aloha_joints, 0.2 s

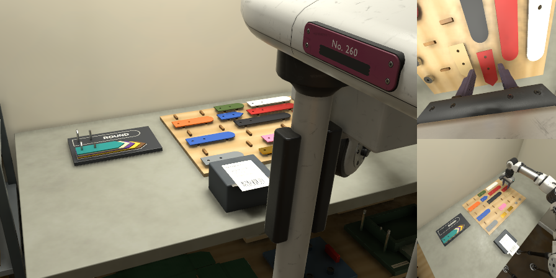R joints 63 97 -93 63 98 -91 -89, 794 -336 72, -1 1 -100, 100 -2 -1, 50. Torso joints 616. Base. Camera -343 493 620, 82 -35 -45, -39 -92 1
[1.093, 1.688, -1.617, 1.093, 1.702, -1.592, -1.553, 0.45, 0.616, 0.000, 0.000, 0.000]

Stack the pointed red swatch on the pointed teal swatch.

[1.086, 1.675, -1.633, 1.041, 1.692, -1.577, -1.600, 0.45, 0.615, 0.000, 0.000, 0.000]
